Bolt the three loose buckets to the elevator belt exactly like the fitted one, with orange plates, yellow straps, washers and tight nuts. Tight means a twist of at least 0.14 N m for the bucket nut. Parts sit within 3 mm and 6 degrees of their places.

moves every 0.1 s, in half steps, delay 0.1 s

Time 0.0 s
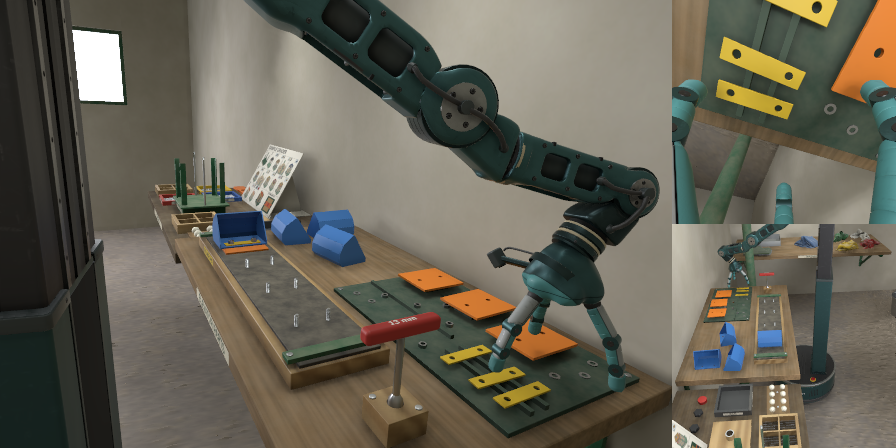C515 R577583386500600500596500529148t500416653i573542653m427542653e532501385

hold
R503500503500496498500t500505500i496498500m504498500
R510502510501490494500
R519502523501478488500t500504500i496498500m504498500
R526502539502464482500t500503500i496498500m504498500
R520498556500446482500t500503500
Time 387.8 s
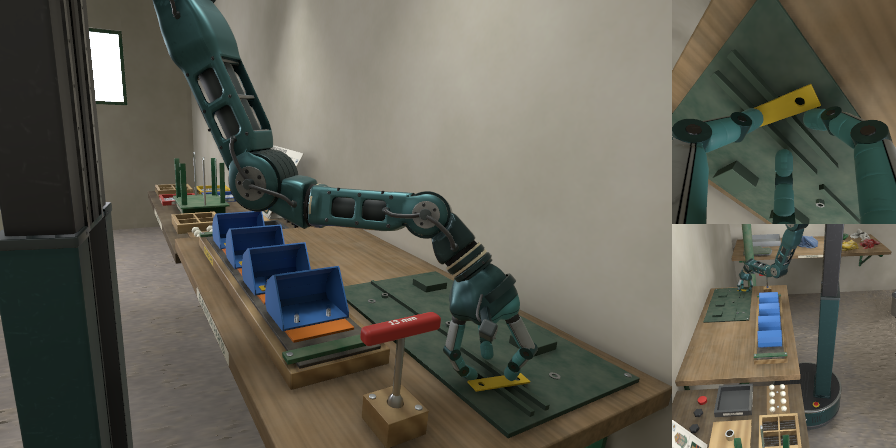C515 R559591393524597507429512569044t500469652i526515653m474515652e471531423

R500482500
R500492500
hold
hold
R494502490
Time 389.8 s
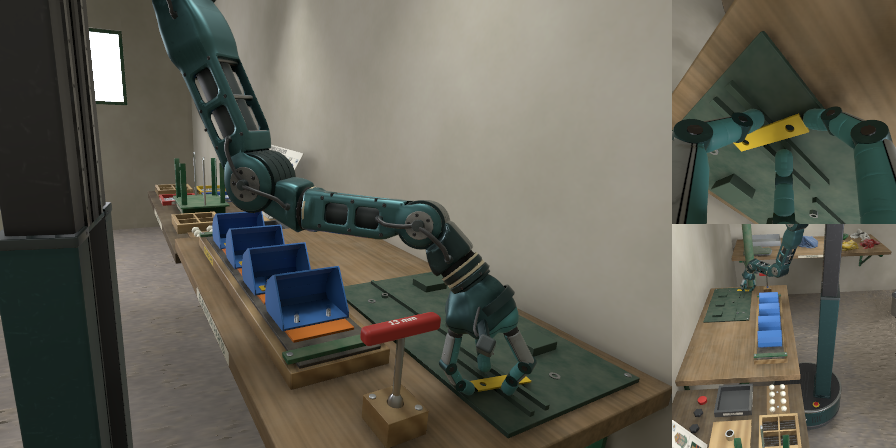C515 R557594387523597507428512569043t500470652i526515652m474515652e470531420

R507500495
R507500495
R507500495
R505500497
hold
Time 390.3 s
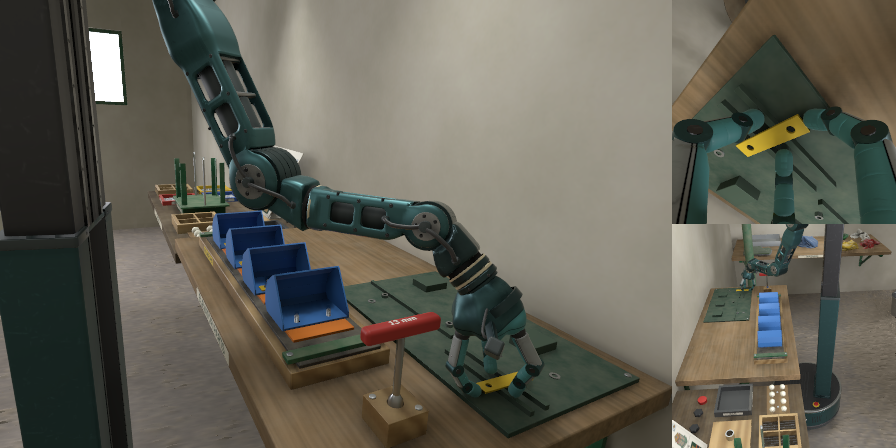C515 R559594386523597507428512569043t500470652i526515653m474515652e472530419

hold
R498496500
R496492499
R496480499
R500470500
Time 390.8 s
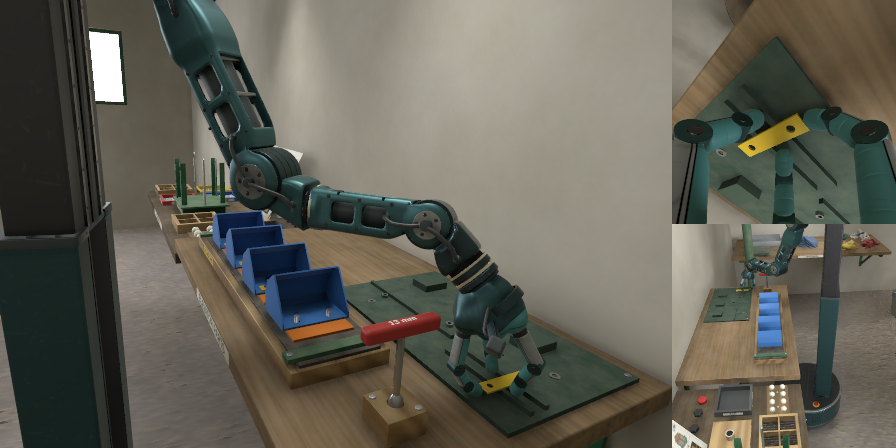C515 R559593385523597507428512569043t500470652i526515653m474515652e472530419

R500472500
R500478500
R500488500
hold
hold
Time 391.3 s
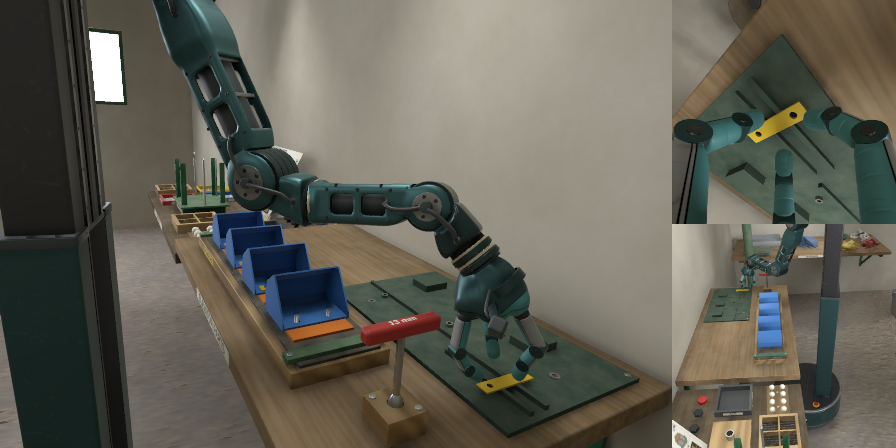C515 R558587385524597507428512569043t500470652i526515653m474515652e472530419

R500488500t500497500i503502500m497502500
R500472500
R500448500
R500428500
R500418500
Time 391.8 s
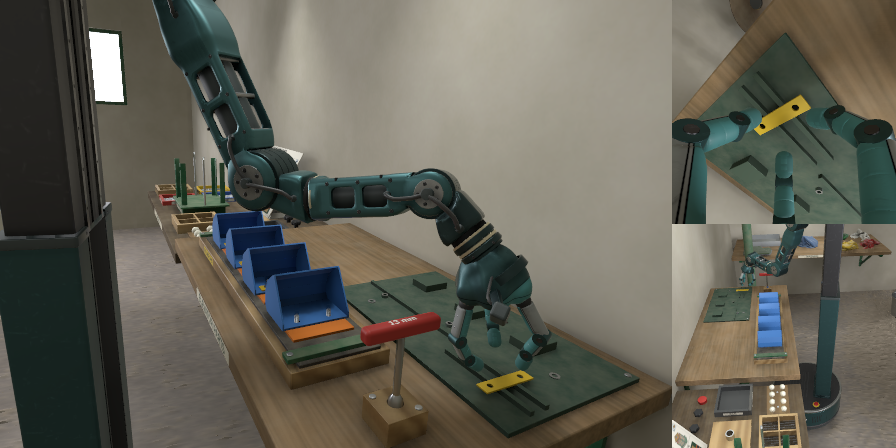C515 R558581385523597507428512569049t500467652i529516653m471517652e472530419

R500422500
R500442500
R500466500
R500484500
hold
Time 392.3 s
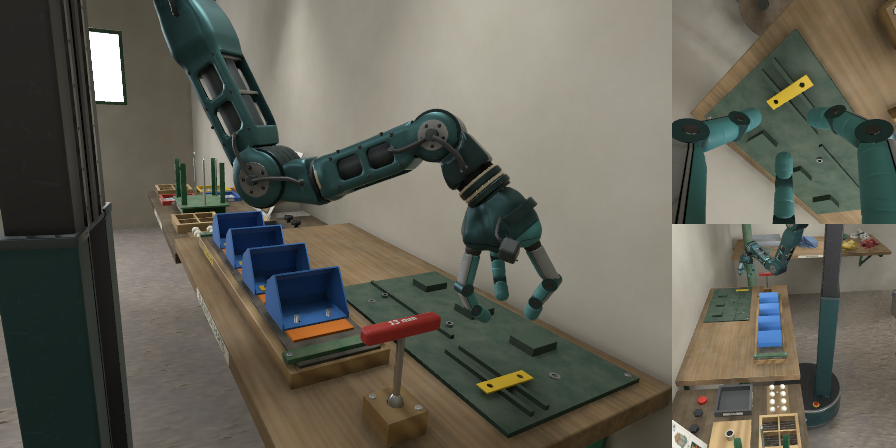C515 R558563385524597507428513569050t500467652i529517653m471517652e474529418

hold
hold
B504500504
B512500514
B519500523
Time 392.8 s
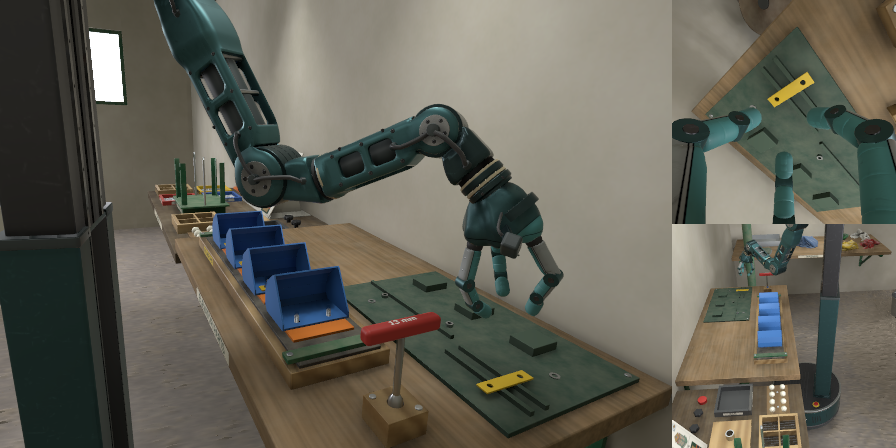C515 R559562386524597507428512568050t500467652i529517653m471517652e475529418

B516500520
hold
hold
hold
hold
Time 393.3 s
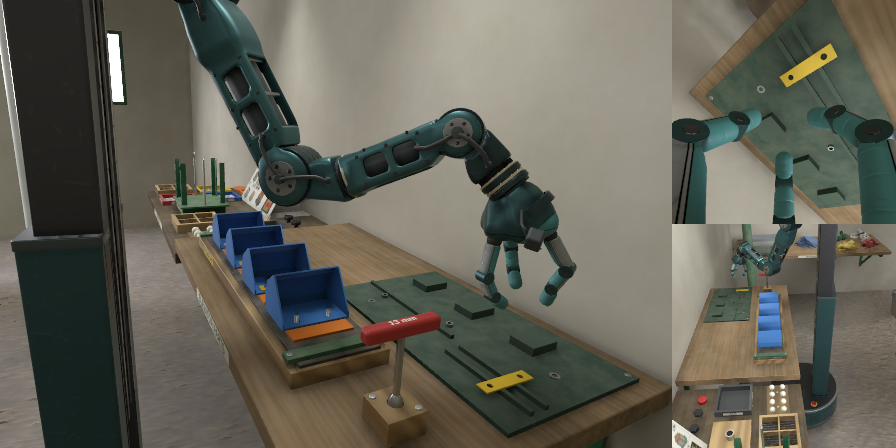C515 R567563395523597508425512565050t500467652i529517653m471517652e481529423

hold
hold
hold
hold
hold
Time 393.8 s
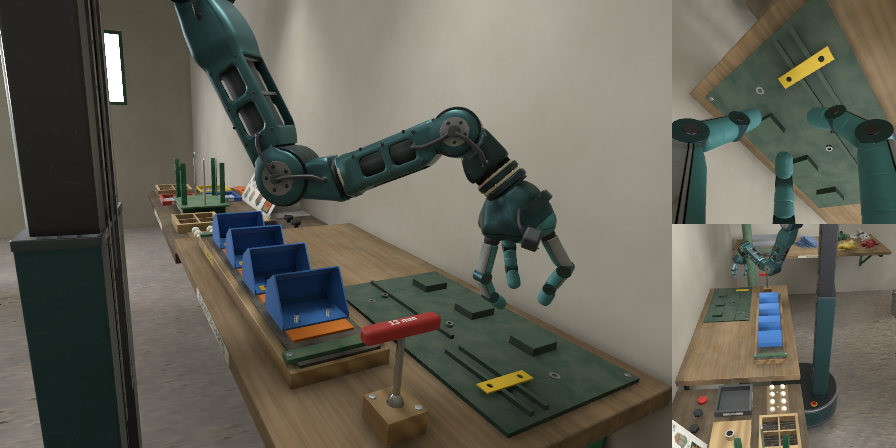C515 R567563394523597508425512565050t500467652i529517653m471517652e481529423

hold
R498508498499508504500
R499524496498516510500
R496546491498530518500
R493564486496542526500
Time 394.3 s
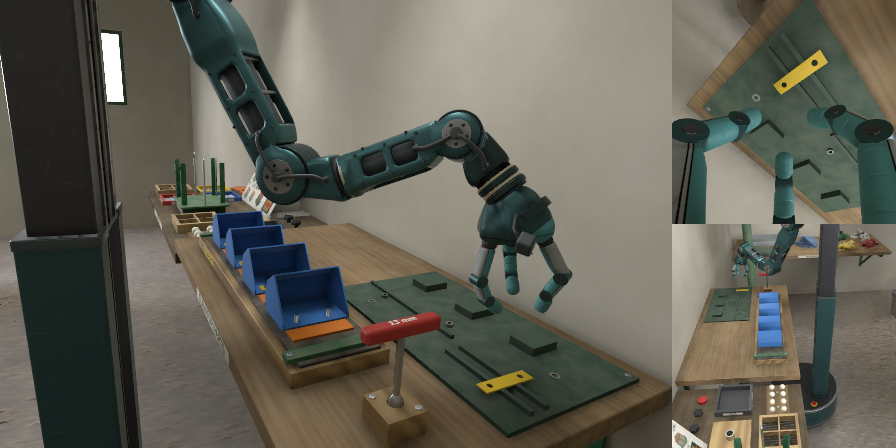C515 R565568393517598505433508574050t500467652i529517653m471517652e483528423

R491572484496544526500
R493574486497540522500
R494560490497526514500
R499538496496512507500
R498518500
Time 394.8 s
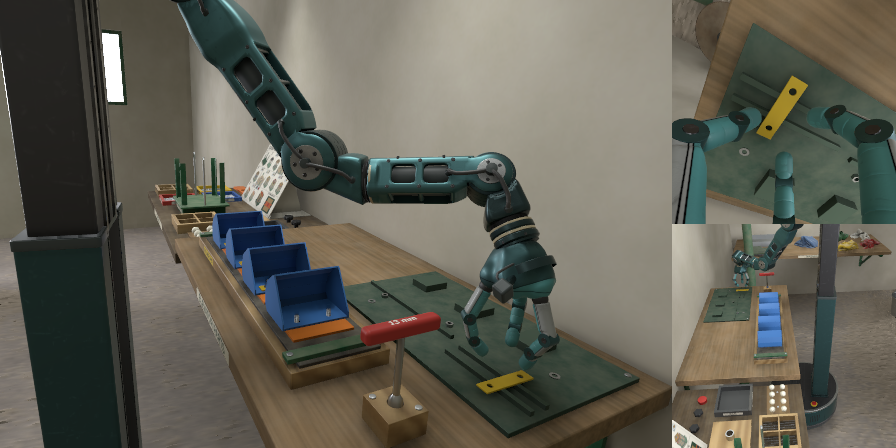C515 R563584389501600500456500590050t500467652i529517653m471517652e491522423

R500504502500500500500
hold
hold
R502512498
R504528501
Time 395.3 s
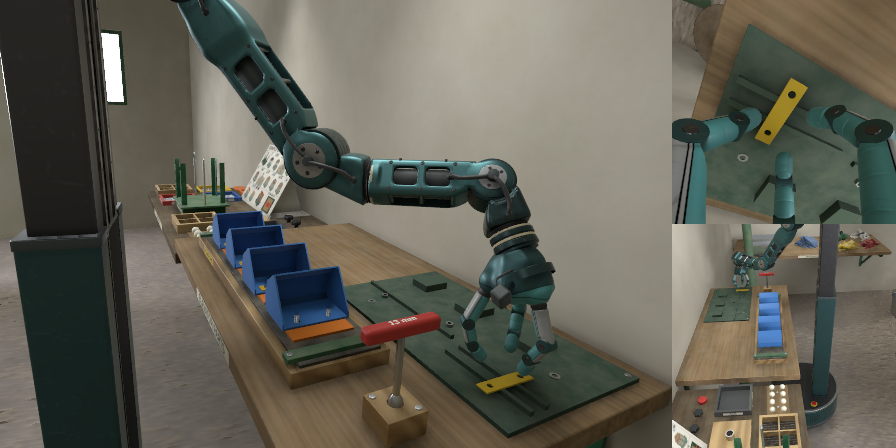C515 R563586390500600500457500590050t500467652i529517653m471517652e492522423

R504536501
R504538501
R502532500
R500520500
R500510500
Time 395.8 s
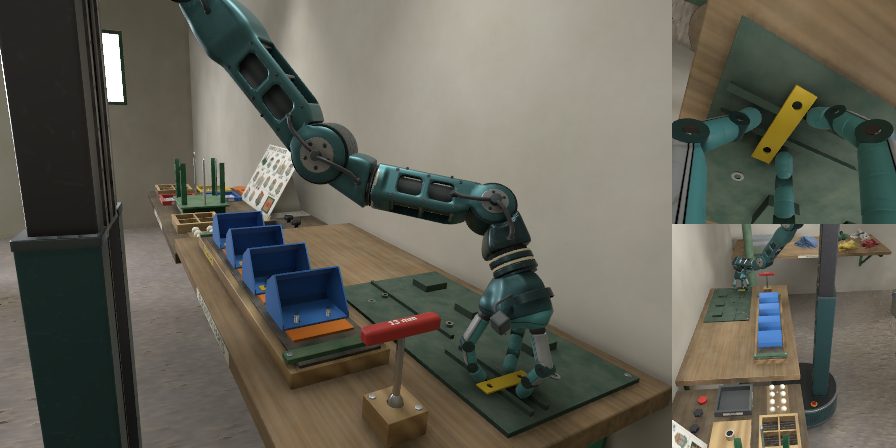C515 R564594390500600500457500590050t500467652i529517653m471517652e495519422

hold
hold
Rt500503500i497499500m502499500
Rt500505500i496497500m504498500
hold
Rt500505500i495497500m504498500
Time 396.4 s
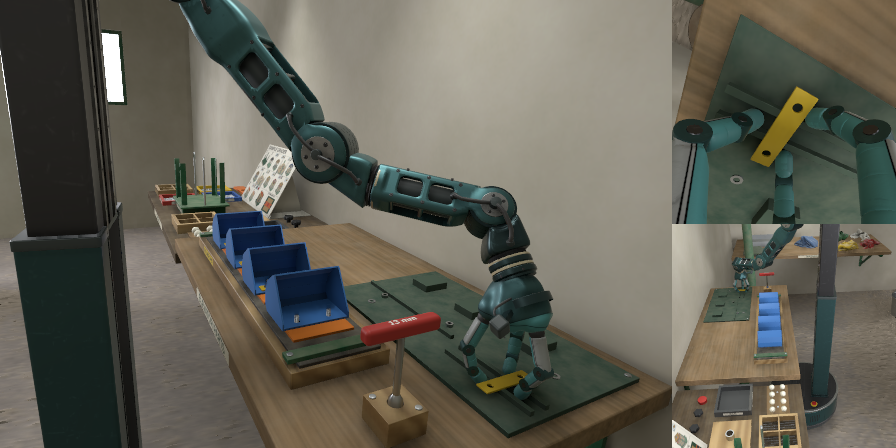C515 R564595390500600500457500590044t500470652i527516653m473515652e495519422

Rt500505500i500500499m504498500
Rt500505500m501500500
Rt500505500
R500500500t500505500m499500500
Rt500505500i501500500
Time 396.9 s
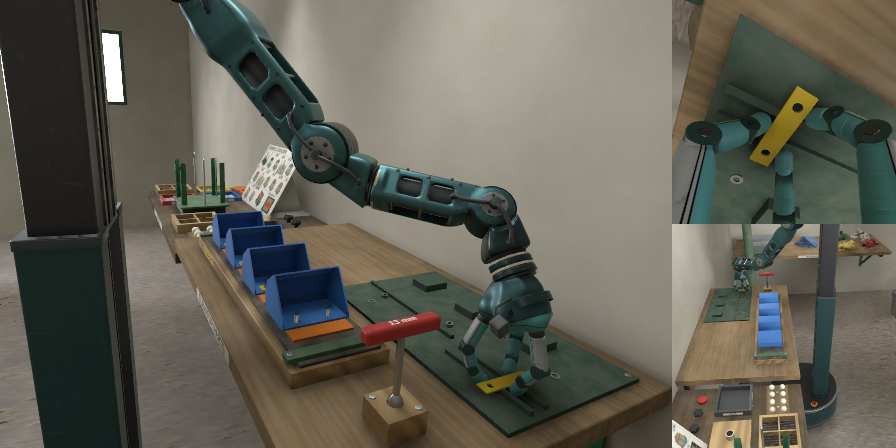C515 R564595390500600500457500590039t500478653i528516652m474515653e495519422

Rt500501499i497498499m504498498
Rt500502499i495497499m506496498
Rt500503498i494497499m507496498
Ri496498499m506497499
Ri496498499
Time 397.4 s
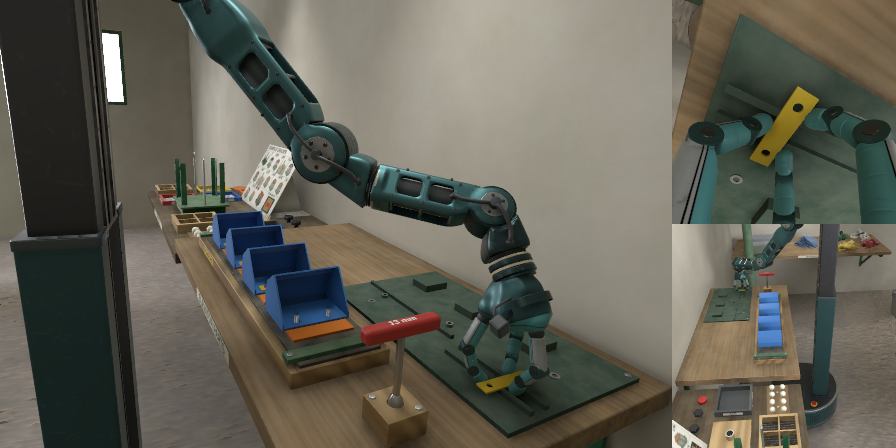C515 R564595390500600500457500590036t500479652i526515652m476514652e495519422

hold
hold
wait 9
R500492500
R500484500
R498472500
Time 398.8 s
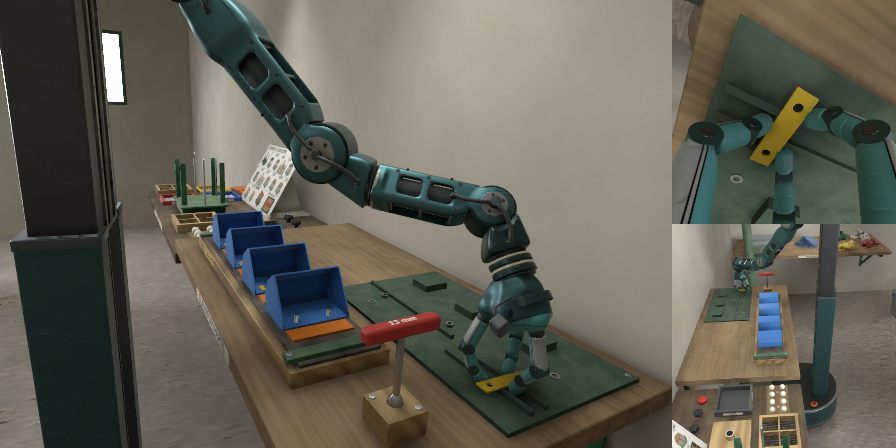C515 R564594390500600500457500590036t500479652i526515652m476514653e495519422

R498458502
R496432501m503499499
R489410504502500502500
R473392508503500503500
R456388513505500503500
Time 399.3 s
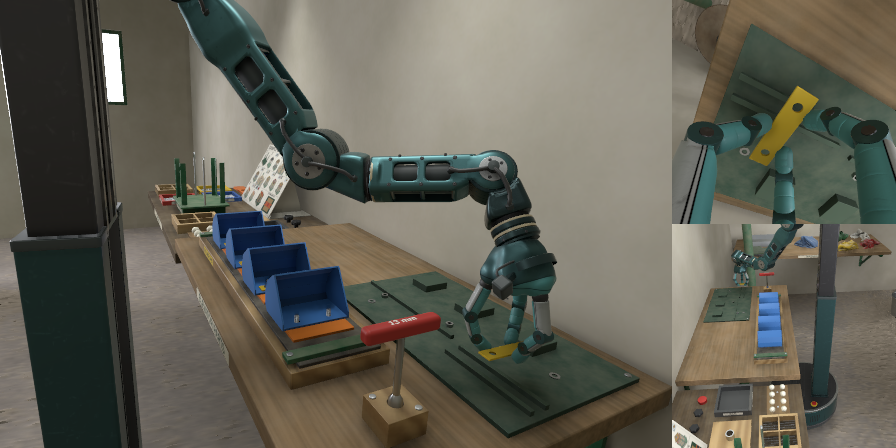C515 R563579390500600500457500590034t500478652i525514652m478513652e492522423

R430404519509500506500
R406430526513498507500
R388470532515498507500
R381508534516498510500
R381536534516498510500
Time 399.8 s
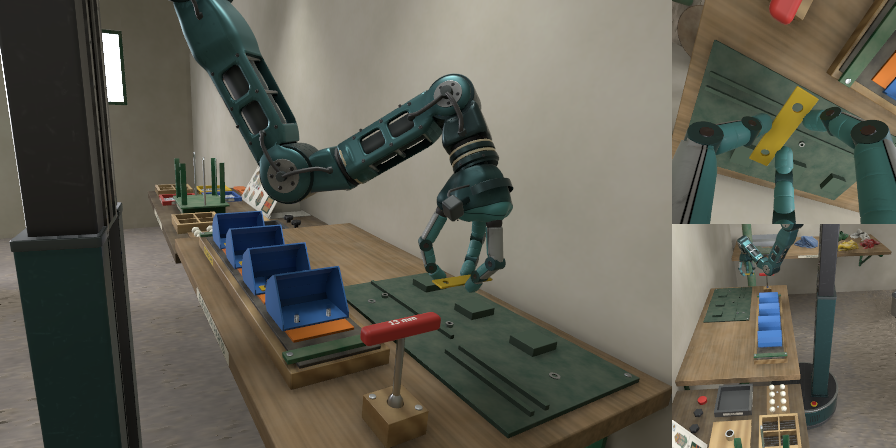C515 R539559397496599510456489589034t500478652i525514652m478513652e476532426

R386552531514498509500
R389560530514500509500i499498500m502498499
R392562531514500509500i499498500m502498499
R405552528513498507500i499498500m502498499
R421540523509498506500i499497499m501498499
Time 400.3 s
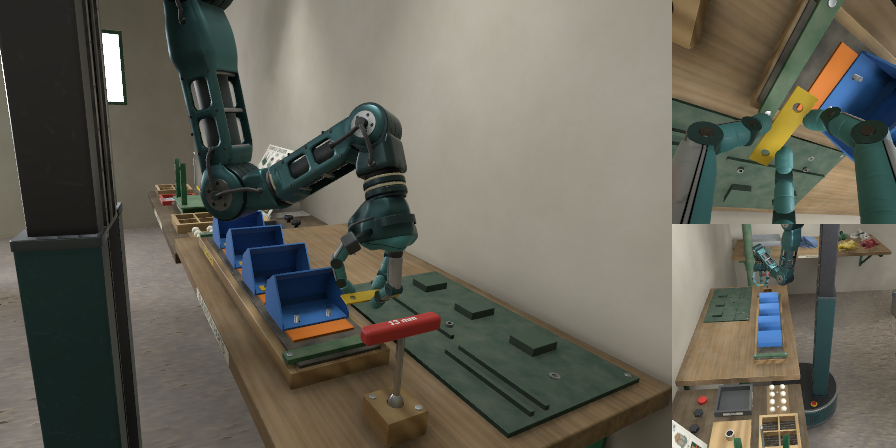C515 R509573406488597523456474586034t500478652i525515652m478513652e450539433

R445526516507500506500i499497499m501498499
R467514509i499497499m501498499
R485504503i499497499m502498499
Ri499497499m501497499
R500500500i500497500m501497500
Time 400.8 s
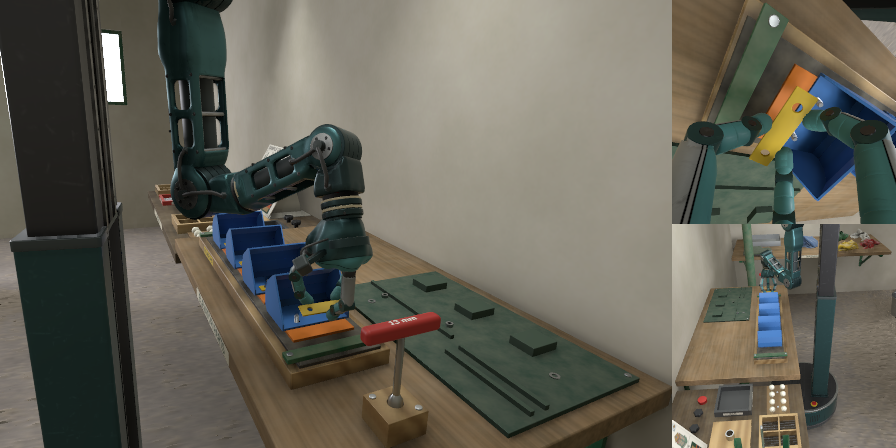C515 R498577410486595527457470585034t500478652i525514652m477513652e443539437

Ri500497500m501497500
R500500502i500497500m501497500
R496504509i499497499m501497499
R490510518502498498500i499497499m501497499
R480518532i499497499m501497499
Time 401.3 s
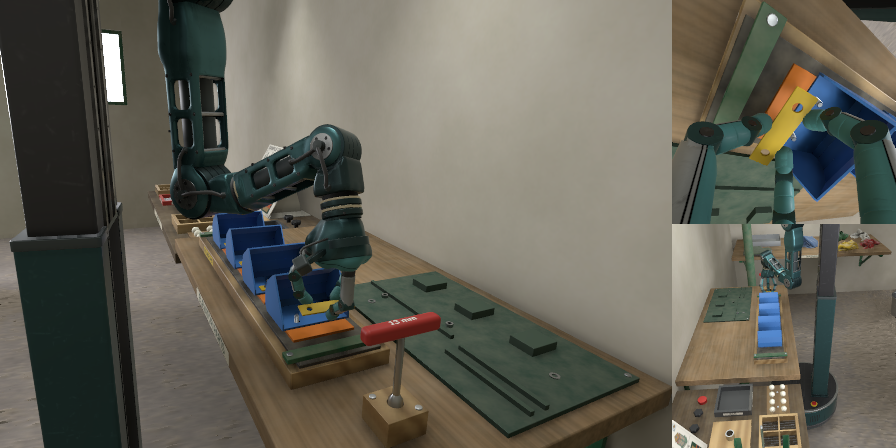C515 R498578411486595527457470585034t500478652i525514652m477513653e442539437

R476522544500498498500i500497500m501497499
R479522540500496500500i500498500m501497499
R484518527i500497500m501497499
R492514517i499497499m501497499
R496512507i499497499m501497499
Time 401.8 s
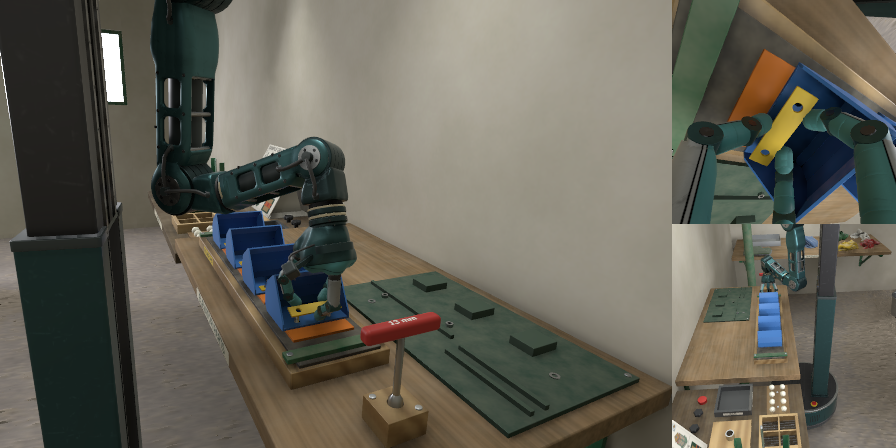C515 R492583420486595527454469583034t500478652i525515652m477513652e433539440

Ri499497499m501497499
Ri500497500m501497500
R500500502i500497500m501497500
Ri500497500m501497500
Ri499497499m501497499
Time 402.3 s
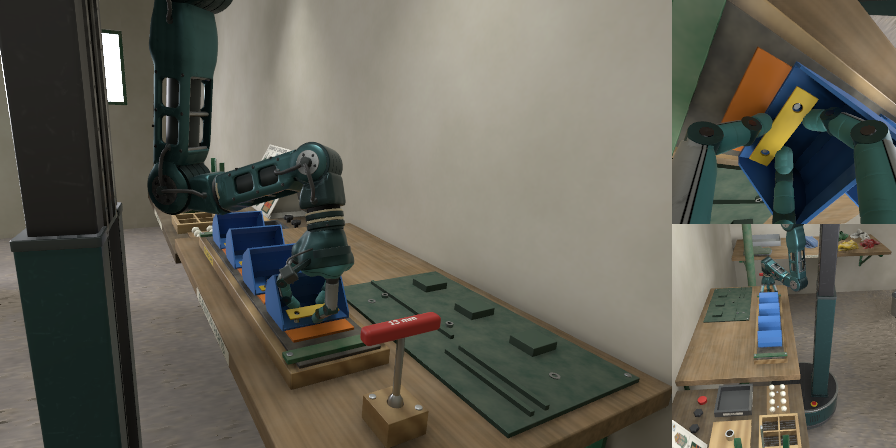C515 R492585421486595527454469583035t500478652i525514652m477513653e431539441

Ri499497499m501497499
R502502500i499497499m501497499
R500502502i500497500m501497499
Rt500503499i500498499m501498499
Rt500501500i500499500m500499500
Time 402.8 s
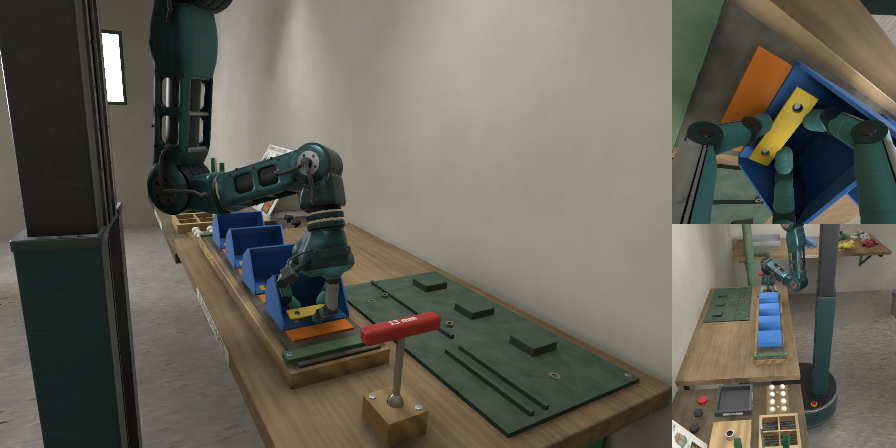C515 R492585421486595527454469583034t500479652i525514652m477513652e431539441

R500500502t500499500i501500500m499500500
Rt500498500m499501500
R500502502t500498500i502501500m498501500
Rt500497500i503501500m497502500
Rt500491500i506503500m495503500
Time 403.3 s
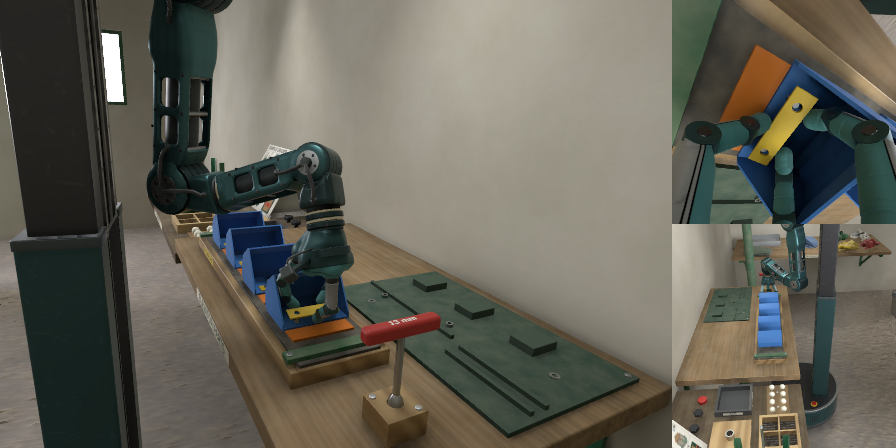C515 R492585421486595527454469583037t500477652i526515652m476514652e431539441

Rt500487500i508504500
Rt500489501i507504500
Rt500497500i506503500
R500498500t500500501i506503501m497502501
R500492498i505503501m497502500
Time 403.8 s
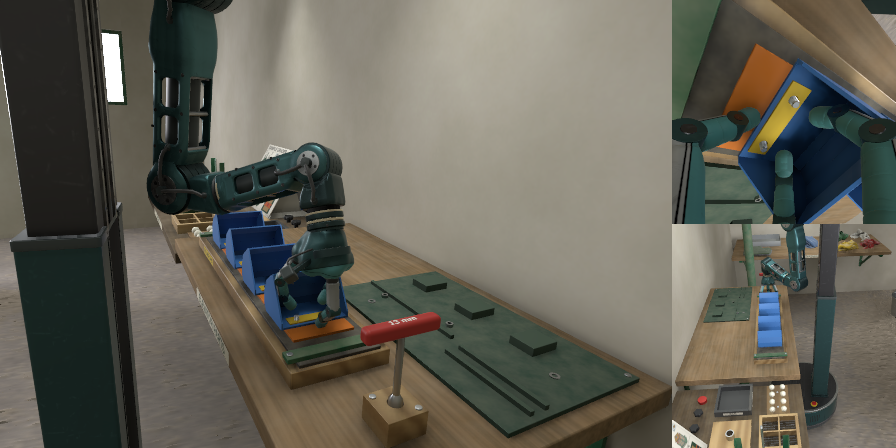C515 R492585421486595528454469583051t500466652i532518652m473516652e431539441

R501484494i505503501
R505474487
R511466478m501500500
R518456465i499500500
R525448454i496498500
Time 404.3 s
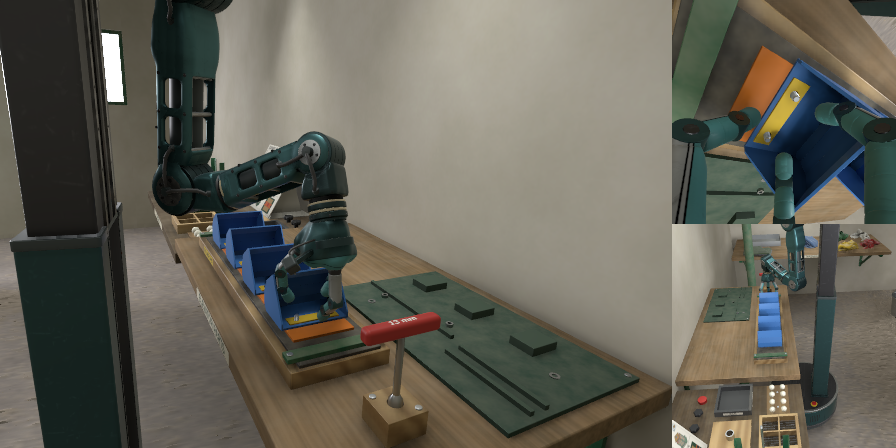C515 R494579418486595528454469583057t500466653i537521653m470517652e437539439

R528448449i494497500
R525454452500500500500i494497500
R518468465
R511480478
R504490491
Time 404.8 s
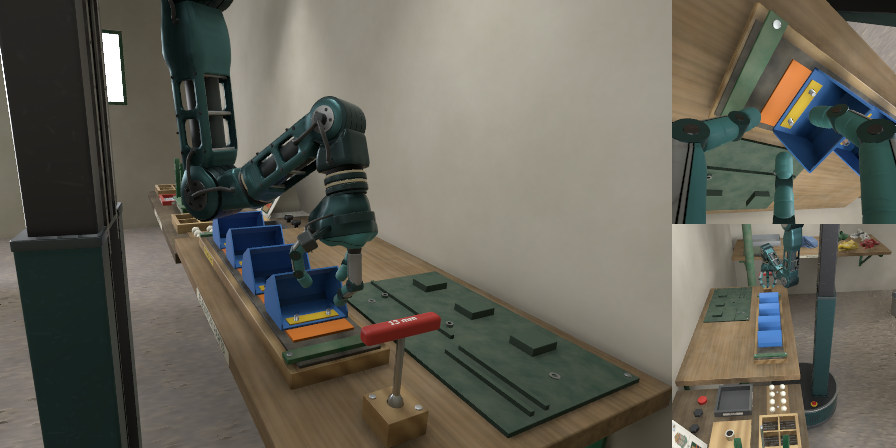C515 R499568407486595528454469583051t500466653i530518653m471517652e449539433

hold
hold
hold
Rt500493502i506503502m494504502
Rt500476504i520511504m480512504
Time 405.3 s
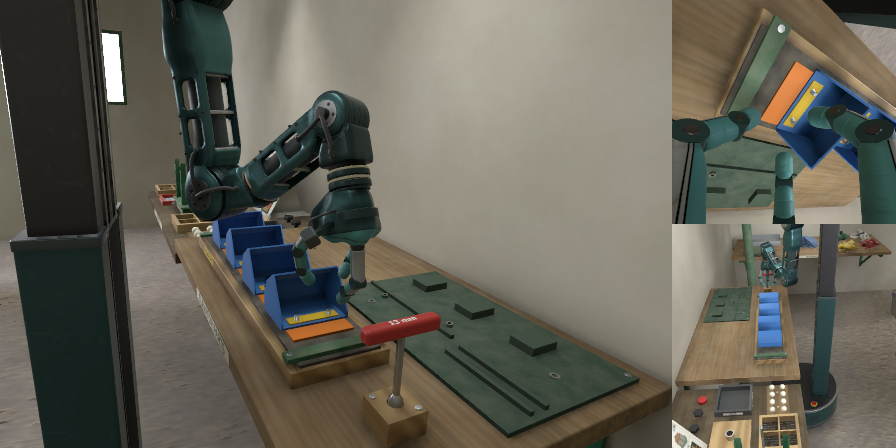C515 R500566405486595528454469583051t500466653i530517653m471517653e450539432

Rt500461502i534520502m466519502
Rt500459497i536521497m464521498
Rt500474496m475515496
Rt500487496
hold
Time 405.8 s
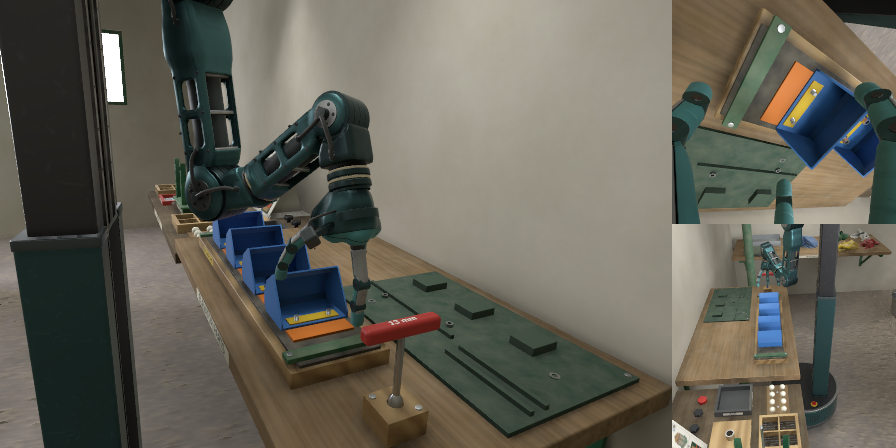C515 R500566405486595527454469583146t500418653i570540653m430541654e450539432

hold
Rt500499500
Rt500504501i499499500m501499500
R509502504498500500500t500513501i494496500m506497500
R522502511497500497500t500513500i490494500m510494500
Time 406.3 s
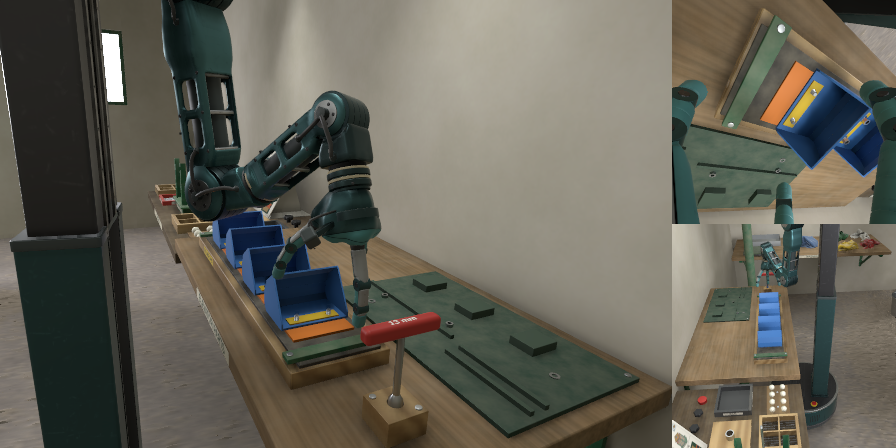C515 R500566406486595527454469584148t500418653i571541653m428541653e450539432

R544506522495500497500t500510500i490494500m509495500
R569510532491502496500t500506499i490495499m509495499
R591516543487502493500t500505500i490494500m509495500
R605520551483502492500t500504500i490494500m509495500
R613526554484502490500t500505500i489494500m510494500
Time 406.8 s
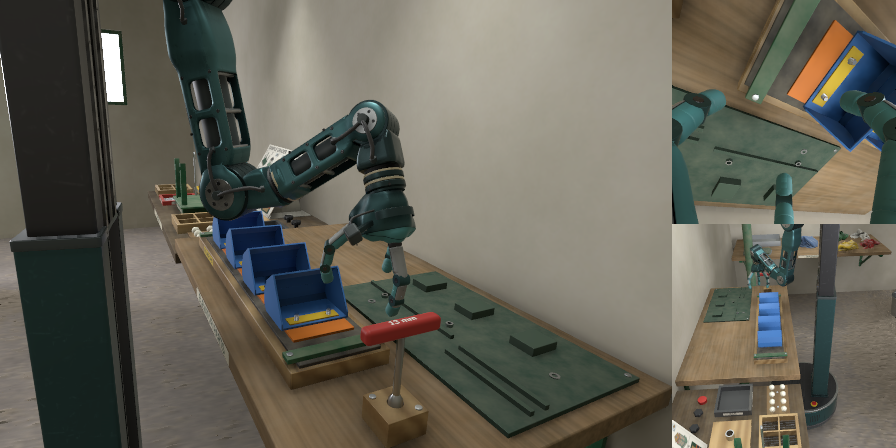C515 R518569413490598519454478586114t500433653i555532652m444533653e456538433

R615532555484502490500t500507500i490494500m509495500
R613540554484502490500t500508500i490494500m509495500
R607548551484502490500t500509500i490494497m510494500
R589556543488502491500t500508500i490494493m510494497
R567560532491502494500t500508500i490494489m510494492
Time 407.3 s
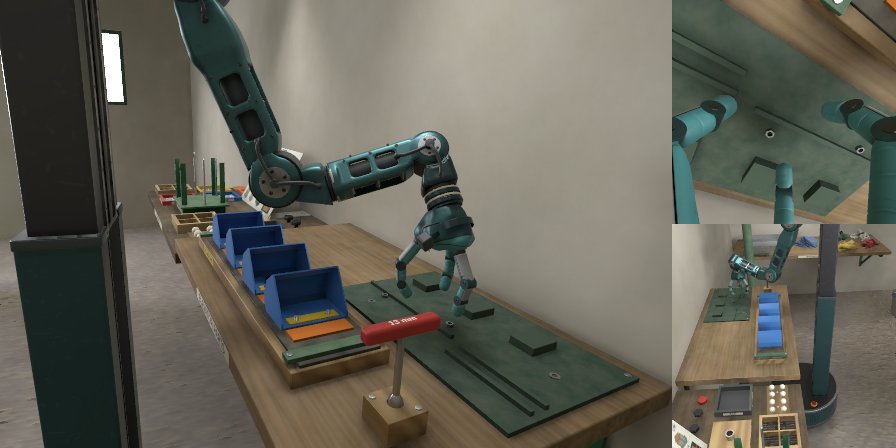C515 R548580427497600504454496589083t500444653i539523651m458524653e474533438

R539552517495502495500t500509500i489494487m510494487
R515538506497500495500t500512495i490494491m510494487
R502522500498500498500t500512490i491495495m510494491
Rt500511487i492495498m509495496
Rt500511489i495497500m509495499
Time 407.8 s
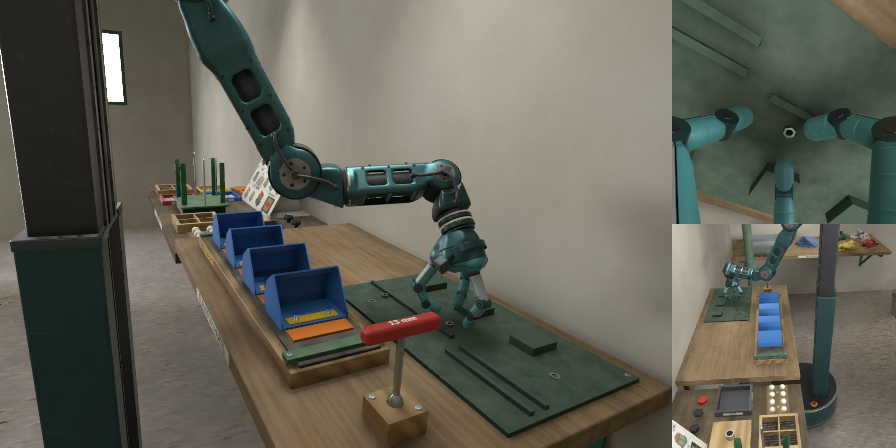C515 R555590431500600500455500589046t500462645i523513637m475515637e482530441

Rt500510494i496497500m505497500
Rt500508497i497498500m504497500
Rt500505499m503498500
Rt500504500
Rt500505500
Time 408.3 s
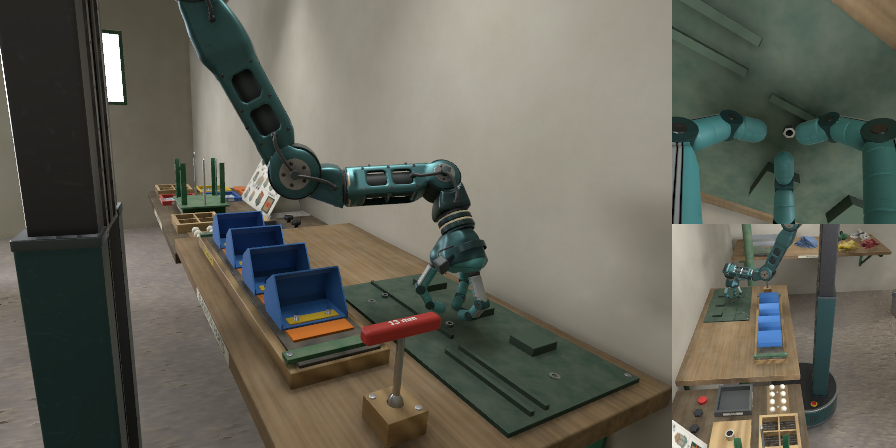C515 R555590431500600500455500589027t500475637i517510636m483510637e481530441

Rt500503499i498499499m502499499
R500492500t500501500i499500500m501499500
R500480500t500505500i497498500m502499500
R500458500m502499500
R500438500t500503500i499500500m501500500
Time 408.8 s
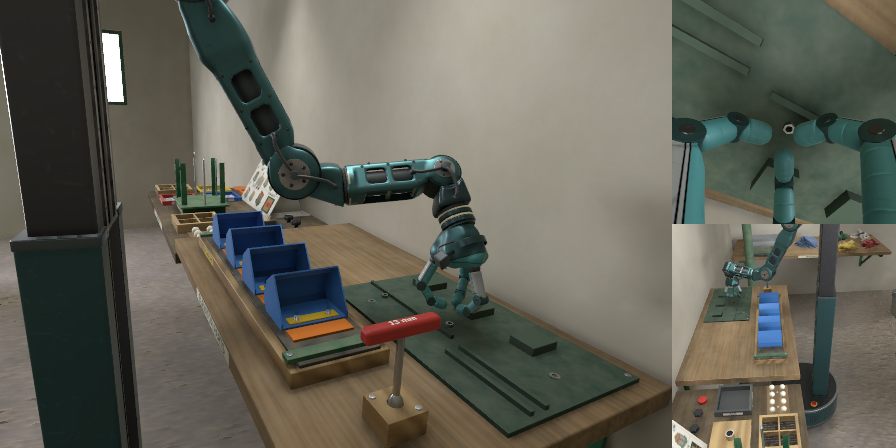C515 R555587431500600500455500589020t500481637i515509636m485509636e481530441

R500416500t500505496i492495494m509495494
R500400500t500501500i499500500m501500500
R502404500t500502499i497498499m503498499
R502418500t500499502i503502503m496502503
R500442500
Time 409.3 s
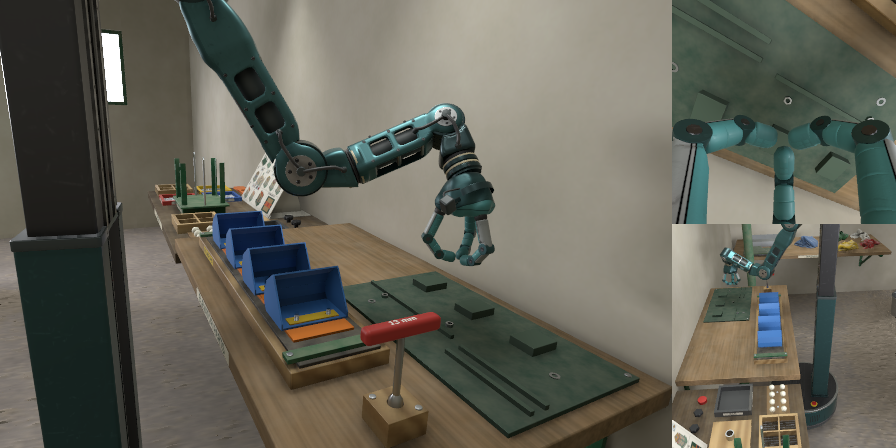C515 R555564431501600500455501589011t500485635i511507635m489506635e484528441

R500464500
R500484500
hold
R500498500
hold
hold
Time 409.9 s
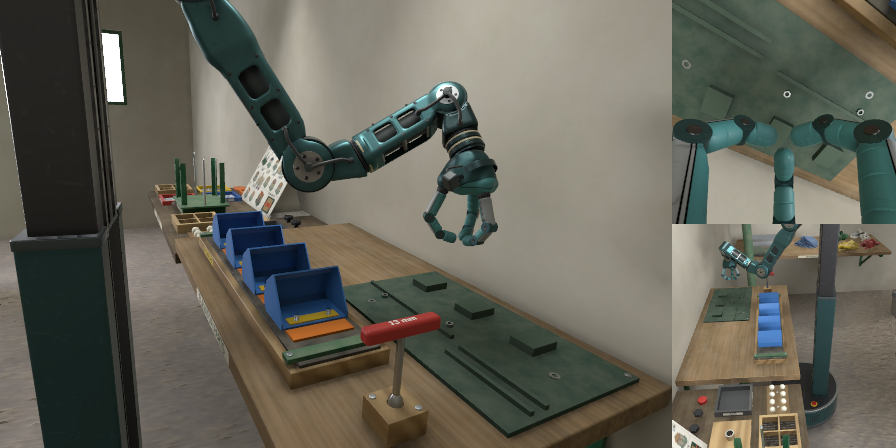C515 R555557431500600500455500589015t500484636i514508636m486508636e487526441

B496500492
B486500476
R498500498 B476501456
R494496492 B469502441
B467502435
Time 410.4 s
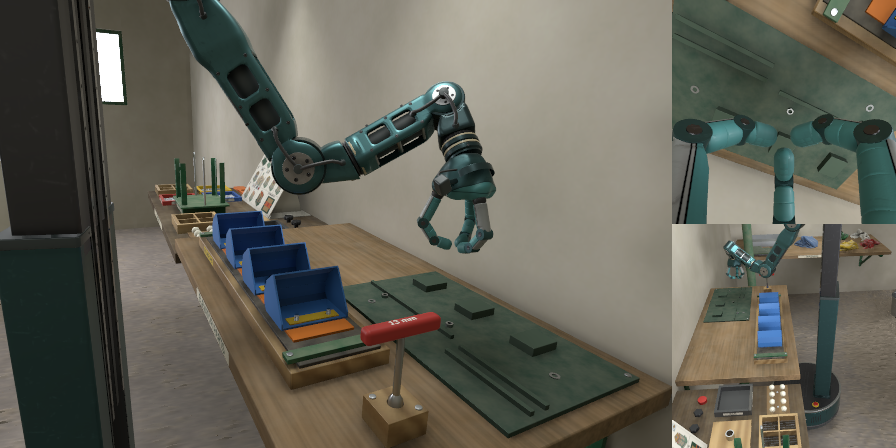C515 R549557419500600499462501593015t500484636i514508636m486508637e483526436

B468502440
B475502451
B484501468
R507504506 B497501486
R507504506 B513501492
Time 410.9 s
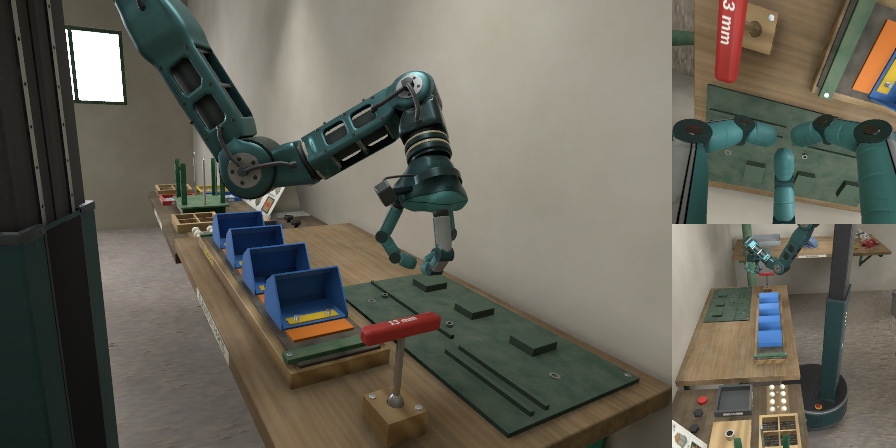C515 R531556393501600500478500598015t500484636i514508636m486508637e468526421

B530501486
B542500479
R511506498 B545500476
B538500479
B523501487
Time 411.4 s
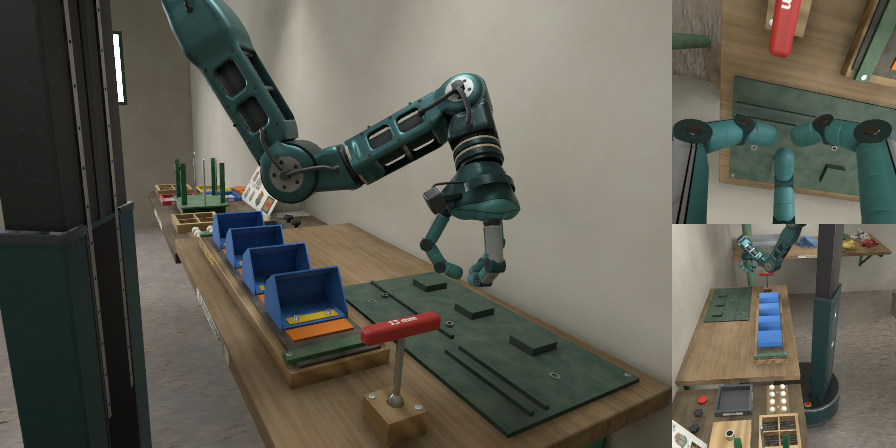C515 R548557386500600500485500599015t500484636i514508636m486508637e484526418

hold
hold
hold
hold
hold
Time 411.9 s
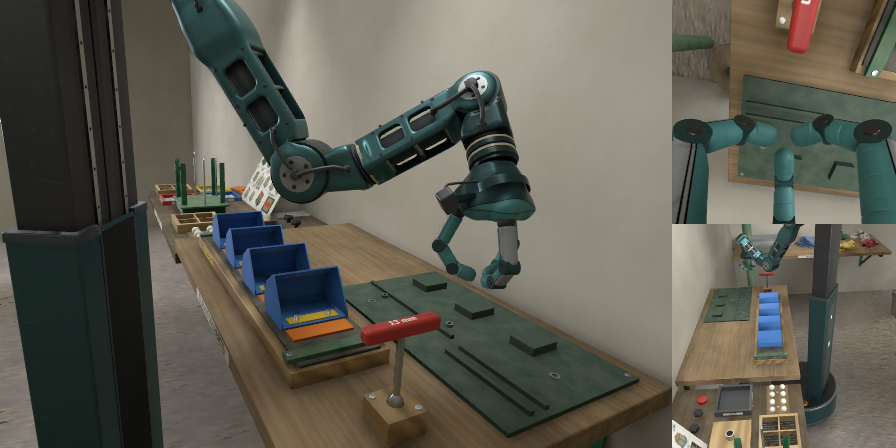C515 R549556384501600500487500599015t500484636i514508636m486508636e489526416

hold
hold
hold
hold
hold
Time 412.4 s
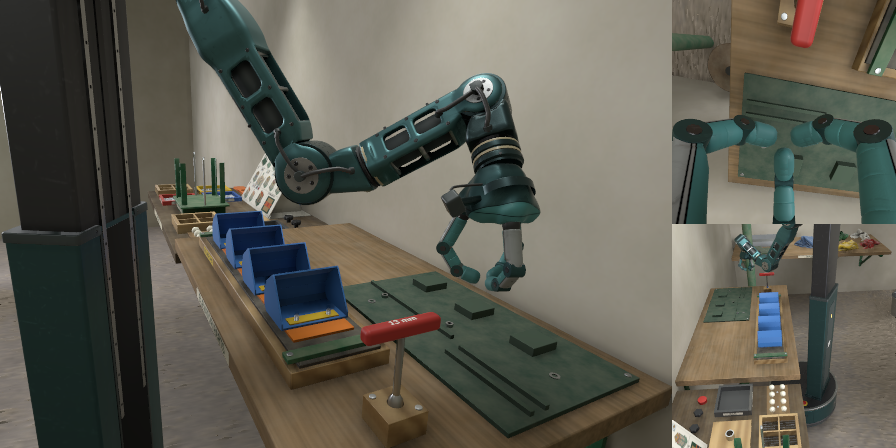C515 R550557384500600500486500599015t500484636i514508636m486508637e489526416

R512506503500496500500 B500500500
R523510507500490500500
R538516513500480500500
R551524520500472500500
R569532528500462500500
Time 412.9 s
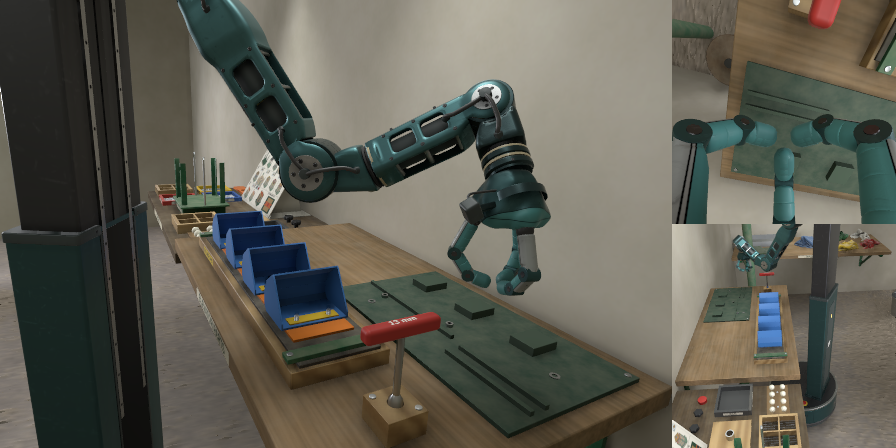C515 R558560387500600500473500596015t500484636i514508636m486508637e492525417

R585536532500456500500
R591540533500452498500
R591540533500452498500
R580534528500458498500
R563526522500466498500
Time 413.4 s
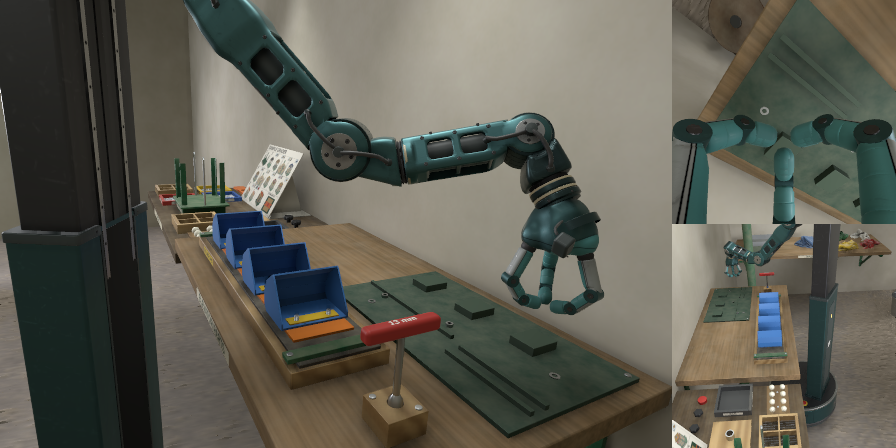C515 R581571395499600500436499577015t500484636i514508636m486508637e505515418

R540518515500478498500
R524510510501486496500
hold
hold
R500500500
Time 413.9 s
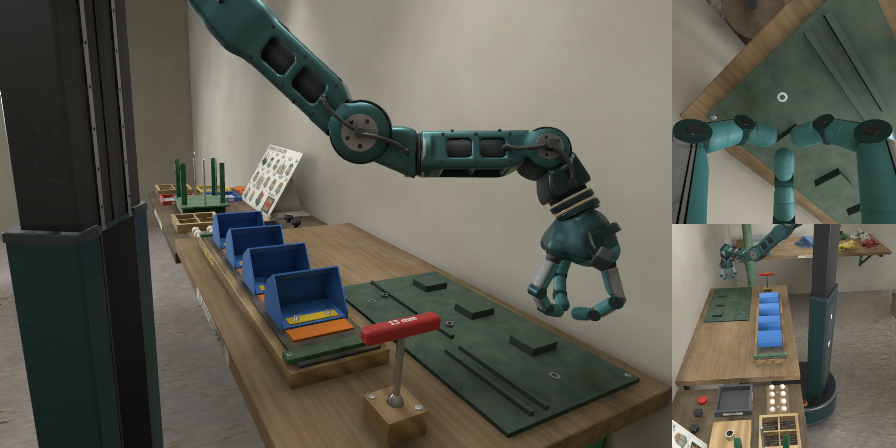C515 R587573397500600500427500569015t500484636i514508636m486508637e509511418

hold
R500502500
R500510500e502508500
R500524500e502524500
R500540500e502536500
R500550500e502538500
